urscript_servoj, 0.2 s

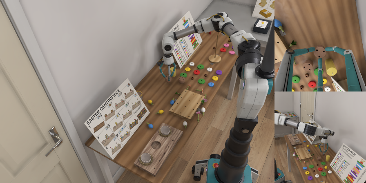R joints 77 72 -98 81 -92 68 -98, 493 -477 64, 1 0 -100, 31 -95 0, 43, tips 0 -28 199, 24 14 199, -24 14 199. Torso joints 401. Base. Camera 242 959 1388, 24 -67 -70, -97 -24 -10
servoj([1.3417, 1.2574, -1.7026, 1.4125, -1.5979, 1.1923, -1.7167])
rq_move(193)
set_thumb([0.000, -0.028, 0.199])
set_index([0.024, 0.014, 0.199])
set_middle([-0.024, 0.014, 0.199])
set_torso([0.401])
set_base([0.000, 0.000, 0.0000])

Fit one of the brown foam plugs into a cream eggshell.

servoj([1.3654, 1.2148, -1.6876, 1.5196, -1.6423, 1.2388, -1.5087])
rq_move(214)
set_thumb([0.000, -0.025, 0.198])
set_index([0.021, 0.012, 0.198])
set_middle([-0.021, 0.011, 0.198])
set_base([0.000, 0.000, -0.0001])
